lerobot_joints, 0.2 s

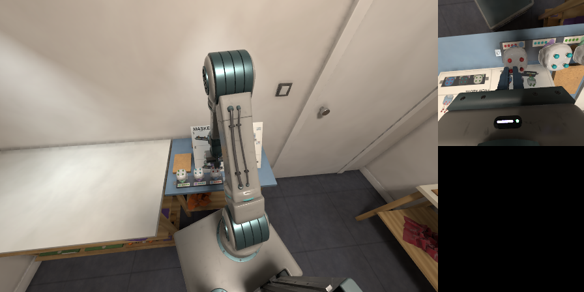R joints 11 28 -2 135 3 17 5, 400 -75 129, 0 0 -100, 35 94 0, 7. Torso joints 588. Camera -7 115 816, 59 -29 -75, -44 -90 0
{"j1.pos": 11.2, "j2.pos": 27.8, "j3.pos": -1.6, "j4.pos": 135.2, "j5.pos": 3.2, "j6.pos": 17.0, "j7.pos": 5.0, "grip.pos": 7, "t1.pos": 587.8}

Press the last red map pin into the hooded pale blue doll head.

{"j1.pos": 11.3, "j2.pos": 29.1, "j3.pos": -1.5, "j4.pos": 135.2, "j5.pos": 3.4, "j6.pos": 15.9, "j7.pos": 4.9, "grip.pos": 0, "t1.pos": 587.4}
